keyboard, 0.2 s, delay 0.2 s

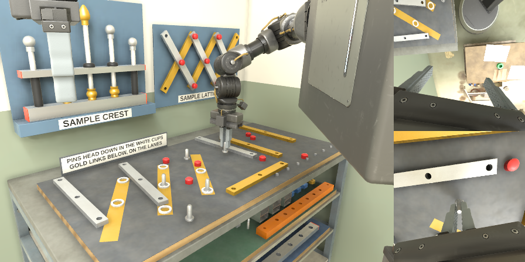R 109 362 1003, 0 100 0, 79 0 -61, 11. L -169 56 375, 0 100 0, 41 0 -91, 110. Camera 433, 0 30 95, 100 -1 0

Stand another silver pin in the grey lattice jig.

R> a26 r9 s37 x10
